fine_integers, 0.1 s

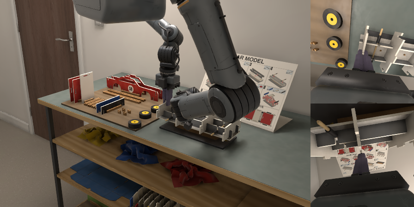R 390 42 120, 77 41 -49, -47 88 0, 0. L 306 232 104, 0 0 -100, 40 -92 0, 4. Base. Camera -360 -893 610, 44 82 -37, 88 -47 0
39043,4229,11966,-5102,20355,3017,0,30585,23202,10380,30740,6453,29,444,0,0,0

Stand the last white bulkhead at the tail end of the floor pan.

38831,4123,11503,-5185,20473,2972,45,30537,23201,10227,30746,6450,8,44,-9,19,1
